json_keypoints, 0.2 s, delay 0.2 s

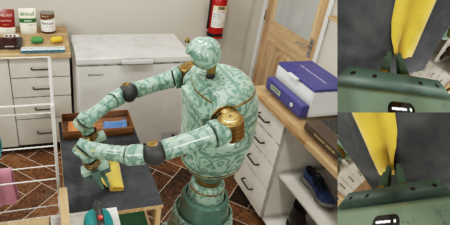R 518 -82 36, -37 -1 -93, 93 -4 -37, 15. L 533 115 34, -38 0 -92, -92 6 38, 15. Base. Camera 712 1371 1132, -28 -82 -50, -96 28 8
{"right": {"points": [562.6, -80.5, 147.1, 501.4, -81.1, 42.3, 533.9, -82.4, 29.3]}, "left": {"points": [578.6, 114.7, 144.4, 516.5, 115.6, 40.3, 548.8, 113.5, 26.9]}, "base": [0.0, 0.0, 0.000]}

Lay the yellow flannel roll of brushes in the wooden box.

{"right": {"points": [564.8, -80.9, 151.9, 517.2, -81.4, 40.3, 551.1, -82.7, 31.4]}, "left": {"points": [578.5, 115.1, 149.6, 530.2, 115.8, 38.3, 564.0, 113.7, 29.2]}, "base": [-0.1, 0.0, 0.000]}
